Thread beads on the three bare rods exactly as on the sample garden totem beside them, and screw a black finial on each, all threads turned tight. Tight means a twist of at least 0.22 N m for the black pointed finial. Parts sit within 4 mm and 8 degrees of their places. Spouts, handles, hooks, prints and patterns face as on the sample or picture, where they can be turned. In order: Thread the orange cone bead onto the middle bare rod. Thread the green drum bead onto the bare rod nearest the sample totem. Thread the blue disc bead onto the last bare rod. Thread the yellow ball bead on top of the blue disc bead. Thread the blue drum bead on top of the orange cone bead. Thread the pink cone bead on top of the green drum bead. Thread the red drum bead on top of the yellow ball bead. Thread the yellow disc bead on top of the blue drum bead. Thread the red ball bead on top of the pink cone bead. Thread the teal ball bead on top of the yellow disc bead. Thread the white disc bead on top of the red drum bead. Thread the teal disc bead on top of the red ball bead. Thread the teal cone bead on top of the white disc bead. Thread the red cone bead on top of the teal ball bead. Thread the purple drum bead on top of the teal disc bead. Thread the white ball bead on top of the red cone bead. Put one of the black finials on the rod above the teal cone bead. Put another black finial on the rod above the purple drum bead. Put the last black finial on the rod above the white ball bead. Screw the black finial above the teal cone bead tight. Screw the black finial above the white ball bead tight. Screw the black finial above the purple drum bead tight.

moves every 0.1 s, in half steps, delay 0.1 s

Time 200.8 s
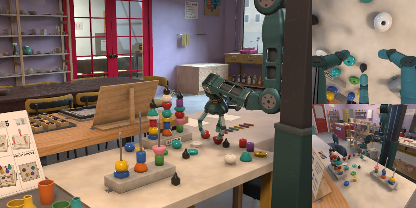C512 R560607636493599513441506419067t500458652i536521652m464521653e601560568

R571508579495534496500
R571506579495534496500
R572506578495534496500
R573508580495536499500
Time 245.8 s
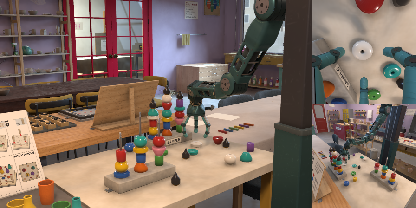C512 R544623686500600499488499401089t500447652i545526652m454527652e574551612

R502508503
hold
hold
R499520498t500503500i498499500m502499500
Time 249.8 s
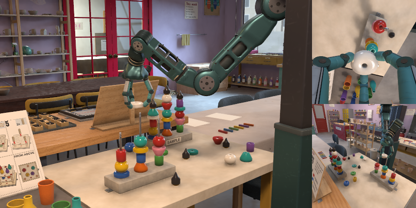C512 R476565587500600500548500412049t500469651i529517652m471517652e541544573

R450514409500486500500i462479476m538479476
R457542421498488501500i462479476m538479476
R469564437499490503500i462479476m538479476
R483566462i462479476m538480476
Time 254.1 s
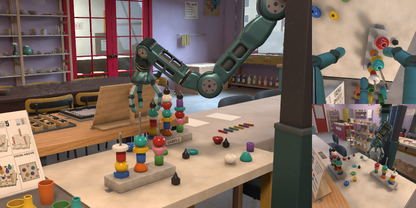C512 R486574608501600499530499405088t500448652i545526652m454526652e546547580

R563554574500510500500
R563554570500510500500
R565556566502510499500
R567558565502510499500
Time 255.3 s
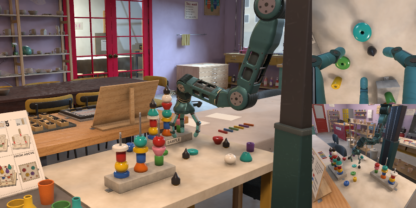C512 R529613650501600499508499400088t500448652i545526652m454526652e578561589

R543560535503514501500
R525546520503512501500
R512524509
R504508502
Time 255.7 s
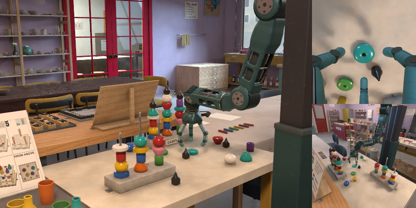C512 R537625657500600500499500400088t500448652i545526652m454526652e581561590

hold
R499500498500500500500
R500502500t500503500i497499500m503498500
R500520500t500508500i493496500m508496500
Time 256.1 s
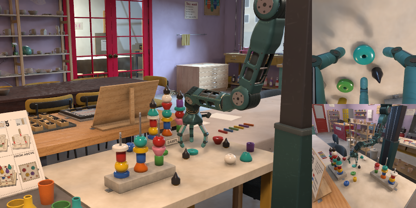C512 R537625657500600500499500400088t500448652i545526652m454526652e581561590

R497536499t500512500i490494500m511494500
R497540499t500512500i490494500m510494500
R500532500t500512500i490494500m510494500
R500522500t500512500i490494500m510494500
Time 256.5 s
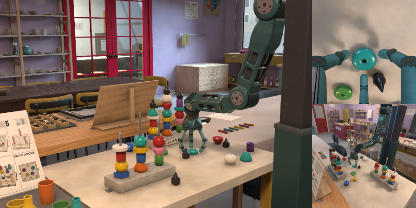C512 R537632657500600500499500400064t500460652i535520652m465520652e580561591

R500512500t500512500i490494500m510494500
Rt500501500i497498500m503498500
Rt500511495i484491494m515491494
R502502499t500524489i470483484m530483484
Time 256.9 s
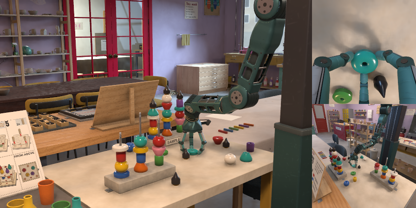C512 R537634657500600500499500400052t500467653i531518653m470518653e579560592

R499496498t500533483i461477474m539477474
R494476494500498500500i461478475m539478475
R490456487500496500500t500531485
R479434475500494500500t500530485m538478476
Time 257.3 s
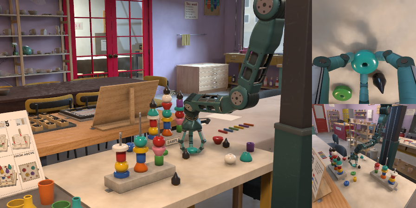C512 R536631656500600500500500400049t500469651i529517652m471517652e580561591

R469422462500492500500
R463418455500492500500
R459422448498492501500
R454424443498492501500
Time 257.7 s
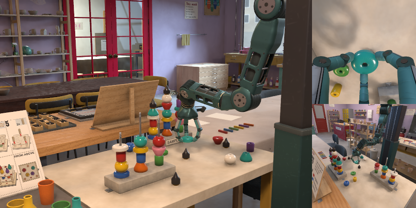C512 R529615648500600501505501400049t500469651i529517652m471517652e580562587

R455428441499494498500
R454430439499494498500
R453432437498494501500
R453434435498492501500
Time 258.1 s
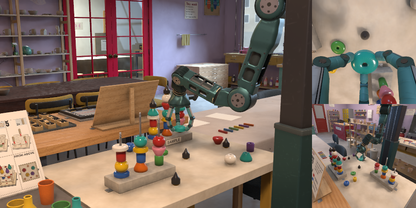C512 R520599634500600500510500401049t500469651i529517652m471517652e577561585

R456436431500492500500
R457438428499490498500
R458440427497490499500
R459444424497488499500
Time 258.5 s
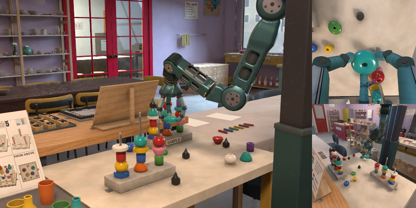C512 R510586619500600501517500401049t500469651i529517652m471517652e569559582

R462446421500486500500
R463452420500484500500
R465464423498486501500
R472486440498488501500
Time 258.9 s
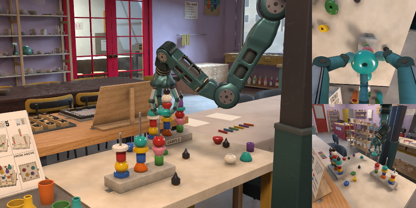C512 R502575602500600501527501404049t500469651i529517652m471517652e561556578

R483506459499490498500
R493510479499494498500t500530486i461479476m539479476
Ri461479476m539479476
Ri461479476m539479476
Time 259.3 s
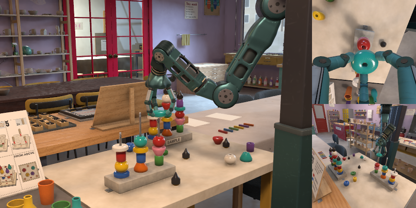C512 R499575594501600500533500406049t500469651i529517652m471517652e558555574

Ri461479476m539479476
Ri461479476m539479476
R499508503i461479476m539479476
R499518505i461479476m539479476
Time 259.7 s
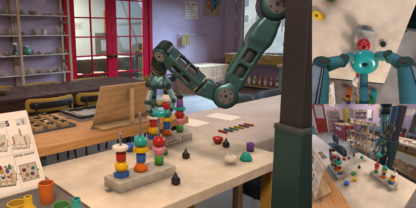C512 R499575594500600500533500406049t500469651i529517652m471517652e558555574

R500526504i461479475m539479475
R501532502i461479475m539479475
R500552500i461479475m539479475
R500570500i461479475m539479475
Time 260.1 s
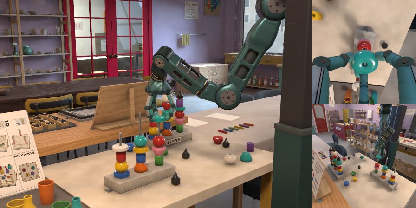C512 R499582595500600500533500405049t500469651i529517652m471517652e561557574

R500568500i461479475m539479475
R502554499i461479475m539479475
R502530499i461479475m539480475
Ri461479475m539480475
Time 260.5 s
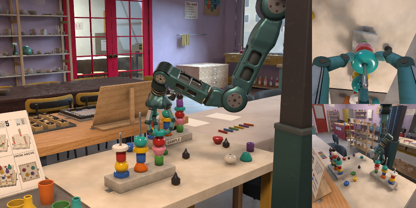C512 R499595595501600500533500406049t500469651i529517652m471517652e566559574

Ri461479475m539480475
Ri461479475m539480475
Rt500523491i469483484m531484484
Rt500508497i488494496m512494496
R498494501t500499500i500500501m500500501
R497480499t500499500i501500500m499500500
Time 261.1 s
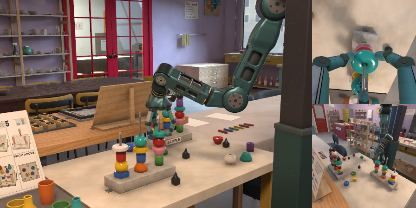C512 R499595595500600500533500406050t500468652i530517652m470517652e567559574

R496462498501500502500t500499500i501501500m499501500
R498436497t500498499i501501499m499501499
R507414500500502504500t500494500i504502500m496502500
R530414515500508504500t500487501i510506500m490506500
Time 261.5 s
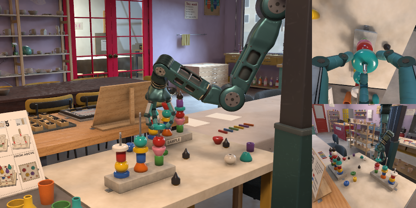C512 R499585595499600501533501405055t500466651i532518652m468518652e564558574

R556434530500514504500t500485501i512507500m488507500
R576474544500520504500i509505500
R587512552501522502500
R592536551500522500500t500498500
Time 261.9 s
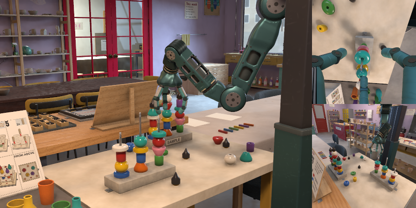C512 R511574602495600501521502402082t500451652i543525652m457525652e566559576

R590544548500522500500
R589546543502524499500
R588546542502526499500
R592546540501528497500
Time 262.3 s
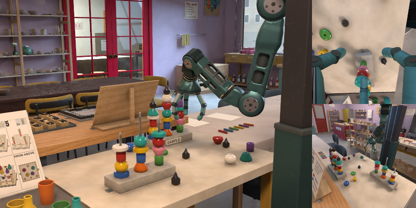C512 R530584612495600502504502400084t500450652i544525652m456525652e583564576

R593544537501530497500
R593544534498532497500
R592546533498532497500
R591546531498532497500
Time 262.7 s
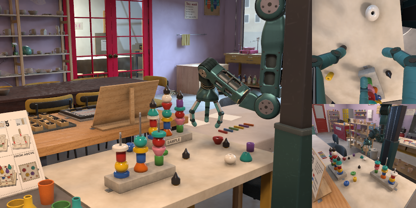C512 R550593620497600502481501402084t500450652i544525652m456525652e598565571

R591546531500532496500
R591546531500534496500
R592548528497534495500
R591552526498534497500
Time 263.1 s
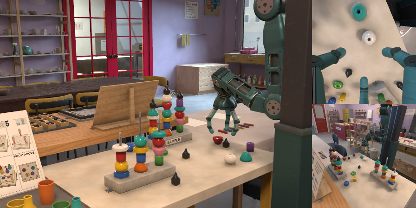C512 R570603627499600500458500409084t500450652i544525652m456525652e605564564

R587558527498534497500
R580566523499532498500
R570568522502530499500
R549562513503524498500
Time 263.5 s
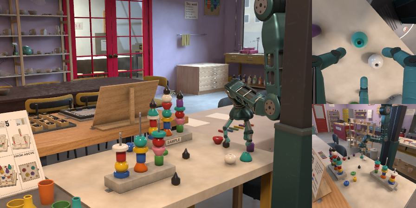C512 R588617632499600498437498422084t500450652i544525652m456525652e603564559

R526550508503514498500
R509528504503506498500
R503510501502502499500
hold
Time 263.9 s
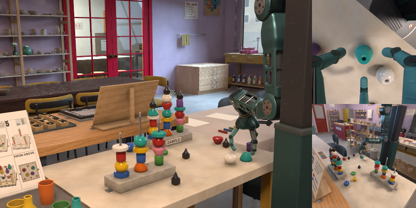C512 R594625634500600500430500429084t500450652i544525652m456525652e602564558

hold
R498520501t500503500i498499500m503499500
R498540504t500509500i493496500m507496500
R498542504t500512500i490494500m511494500
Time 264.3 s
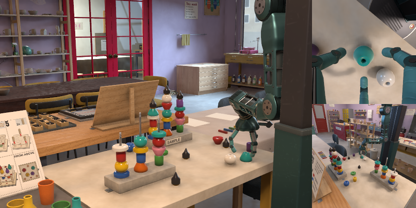C512 R594628633500600500430500429082t500451652i543525652m457525652e602564559

R498534501t500512500i490494500m510494500
R500524500t500512500i490494500m510494500
R502512499t500512500i490494500m510494500
Rt500511500i490494500m510494500
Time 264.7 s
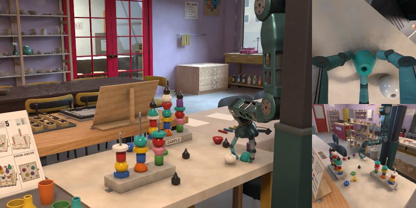C512 R593635634500600500430500429054t500466652i531518652m469518652e601564560

R500502500t500501500i498499500m501499500
R500500500t500512495i484491493m515492494
R497496499t500524488i469482483m529483484
R490476499t500532482i461477473m538478474
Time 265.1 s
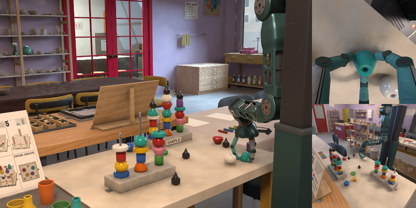C512 R594635634500600500430500429047t500470652i529517652m472516652e601564560

R477454497500496500500t500531484i462478475m538478475
R455436494500492500500
R433428492500488500500t500529485m537479476
R418428494500486500500i461478475
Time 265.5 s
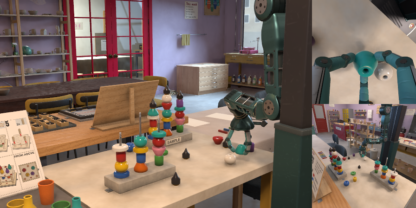C512 R586624633500600500433500426045t500472651i528516652m473516652e603564560

R409434494498484501500
R405438495498484501500
R405442495498484501500
R402446494498482501500
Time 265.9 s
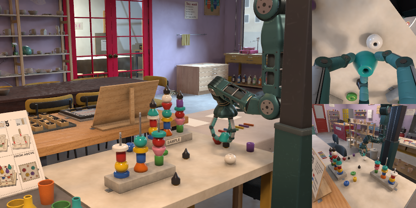C512 R567610631501600500442501419045t500472651i528516652m473516652e601565567

R399448493498480501500
R399448493500482500500
R400450495501482502500
R402452494498482501500
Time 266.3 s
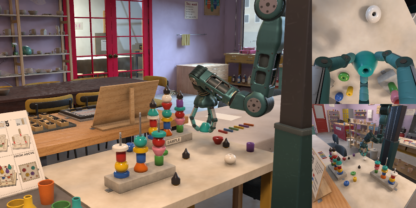C512 R546599629501600501453501412045t500472651i528516652m473516652e590564577

R401454492498482501500
R400454490498480501500
R399454489499480503500
R401454483498482501500
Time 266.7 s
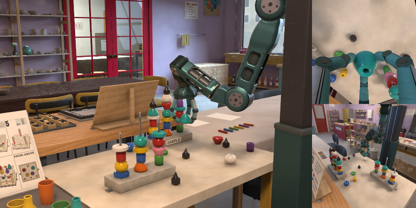C512 R524589627501600500466500406045t500472651i528516652m473516652e574561584

R400456479500482500500i461478475m538480476
R403456475501482502500i461478475m538480476
R404456469501482502500i461479475m538480476
R406458461498482501500i461479475m538480476
